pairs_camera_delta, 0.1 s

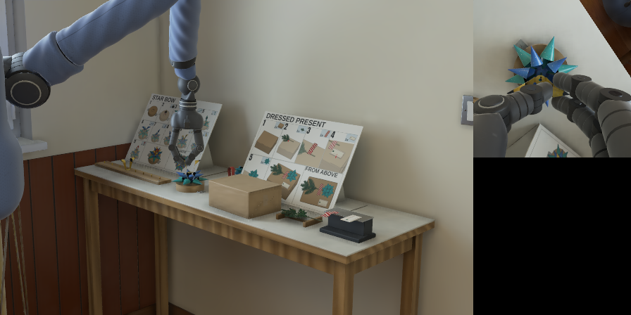R -177 6 2420, -6 97 24, -100 -6 0, 0, tips 0 -10 177, 15 10 178, -15 10 178. Base. Camera 645, 1 -98 -22

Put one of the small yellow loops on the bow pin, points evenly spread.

position x=+0 y=+9 z=+2 rotation rx=+0.2 ry=-0.1 rz=+0.1 thumb thumb_x=+0 thumb_y=+2 thumb_z=-1 index index_x=+0 index_y=-2 index_z=-1 middle middle_x=+0 middle_y=-2 middle_z=-1 | base forward=+0 left=+0 turn_left=+0.0
